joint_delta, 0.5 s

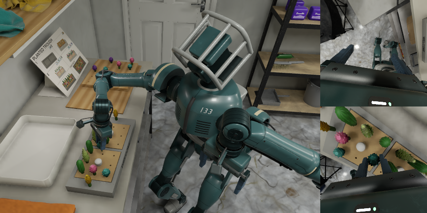R joints 66 61 -58 123 -103 101 -116, 410 -262 113, 17 -3 -99, -14 -99 0, 34. L joints 139 59 -96 112 -52 113 -121, 320 260 352, 0 0 -100, 0 -100 0, 110. Torso joints 365. Base. Camera 727 416 960, -54 -53 -66, -71 70 2

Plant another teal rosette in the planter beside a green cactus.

R469506484505465465500466 B500500500
